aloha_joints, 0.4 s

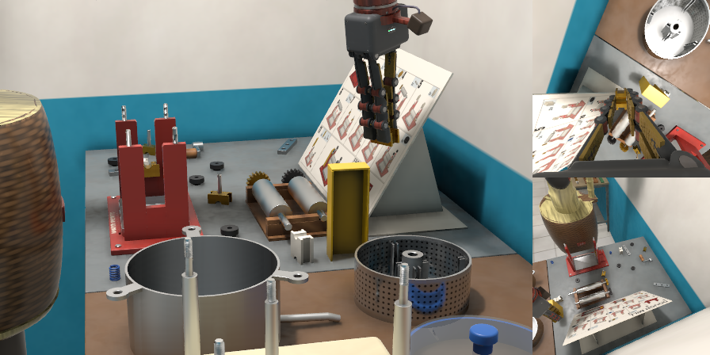R joints 22 29 24 77 9 44 -146, 678 -230 197, 13 6 -99, -88 -46 -14, 21. Torso joints 265. Camera 126 -1412 523, 28 91 -30, 95 -30 -1
[0.385, 0.505, 0.420, 1.351, 0.152, 0.770, -2.545, 0.16, 0.265]

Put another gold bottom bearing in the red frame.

[0.347, 0.274, 0.465, 1.590, 0.022, 0.724, -1.767, 0.08, 0.265]
